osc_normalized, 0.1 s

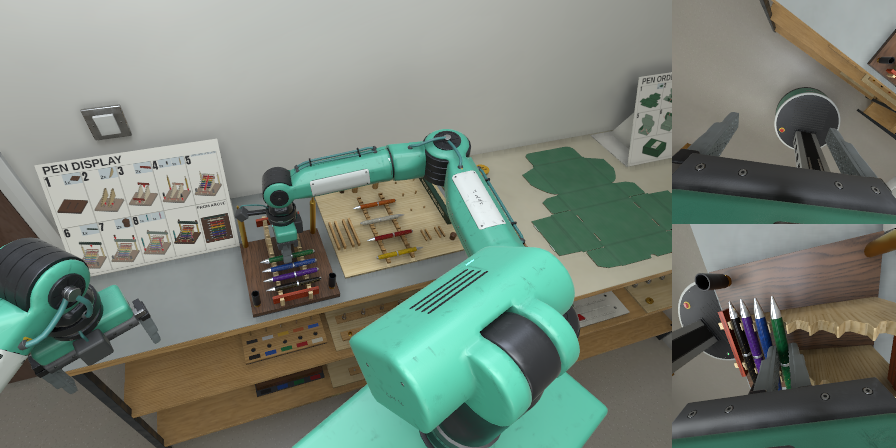R 588 -115 86, -14 6 -99, 92 -37 -16, 13. L 426 284 330, 0 0 -100, 0 -100 0, 110. Camera 45 200 915, 50 -44 -75, -63 -78 4

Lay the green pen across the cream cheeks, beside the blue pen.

[0.000, 0.000, 0.000, 0.000, 0.000, 0.000, 0.49, 0.000, 0.000, 0.000, 0.000, 0.000, 0.000, -1.00]
